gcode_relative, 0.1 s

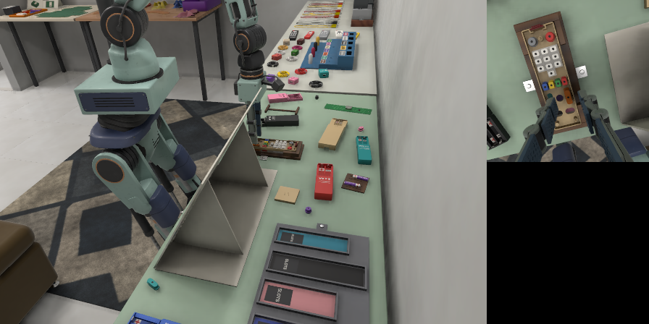R 373 -31 65, 1 0 -100, -17 -99 0, 37. Base. Camera 472 -951 588, -13 82 -56, 99 11 -6

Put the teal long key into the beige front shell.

G91 G1 X-4.9 Y-1.5 Z19.9 A-0.2 B0.1 C0.8 S41.1
